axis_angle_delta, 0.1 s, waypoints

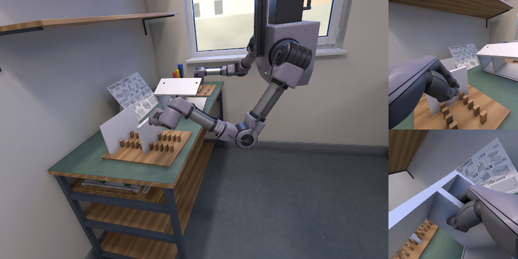R 555 -423 958, 30 92 -26, 95 -27 15, 10, tips 15 36 124, 22 62 124, 5 60 125, -12 58 121, -30 57 109. L 583 97 977, -2 -66 -75, -76 50 -42, 0, tips 14 -38 123, 20 -48 125, 5 -50 124, -11 -51 122, -37 -88 109. Base. Camera 382 1040 1417, 6 -88 -47, -99 0 -11

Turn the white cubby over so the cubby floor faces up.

right position: -1.3 -4.1 -2.5; rotation: 0.94 -0.34 0.06 2.8; gripper: 0.0; thumb: 0.5 3.6 -1.9; index: -0.2 -1.9 -0.8; middle: 0.0 -1.1 -0.5; ring: 0.0 -0.6 -0.2; little: 0.0 0.0 0.0
left position: 0.0 0.1 0.0; rotation: 0.56 -0.73 0.38 0.8; thumb: 0.1 -0.3 -0.1; index: 0.0 -0.2 0.0; middle: 0.0 0.1 0.0; ring: 0.0 0.0 0.0; little: 0.0 0.0 0.0
base: 0.0 0.0 0.0
